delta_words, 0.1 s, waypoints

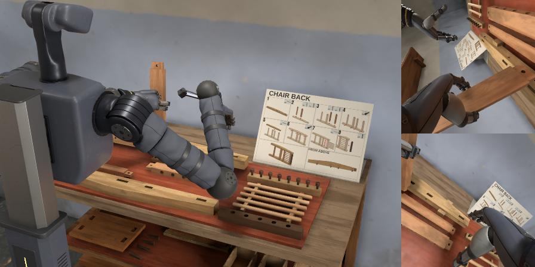R 46 774 1607, 0 100 0, 41 0 91, 96, tips 15 -12 123, 21 106 124, 4 106 125, -13 107 122, -28 104 102. L -175 749 1810, 28 37 88, -96 3 29, 50, tips 16 -13 124, 24 -78 126, 7 -79 125, -10 -43 56, -22 -42 51. Base. Camera 1000, 0 43 90, 100 1 0

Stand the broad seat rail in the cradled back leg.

R right 0t500500500 L left 2 away 28 tipaway 9 cw 2 tipright 2 close 14t503464491i498521496m499515496r500500500l500500500 B500500499
